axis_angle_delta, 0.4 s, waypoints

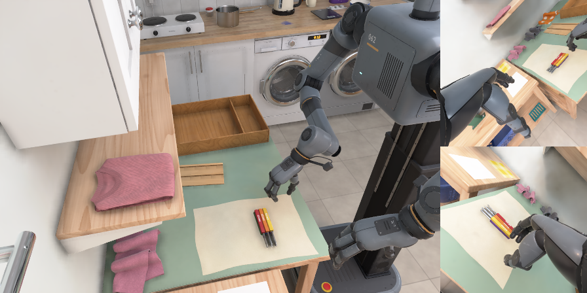R 396 58 894, 0 0 -100, 98 20 0, 39, tips 17 20 123, 26 76 124, 6 76 124, -13 40 66. L 341 399 1071, 0 -1 -100, -97 24 0, 96, tips 17 13 122, 29 -106 123, 6 -107 125, -18 -107 121. Base. Camera 681 720 1699, -9 -76 -64, -99 16 -5

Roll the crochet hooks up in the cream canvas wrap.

right position: -1.4 -1.1 -1.1; rotation: 0.00 0.00 1.00 1.5; gripper: 3.8; thumb: 0.0 0.0 0.1; index: 0.0 -0.2 0.0; middle: 0.0 -0.2 0.0; ring: 0.0 0.0 0.1
left position: 0.0 0.0 0.0
base: 0.0 0.0 0.0
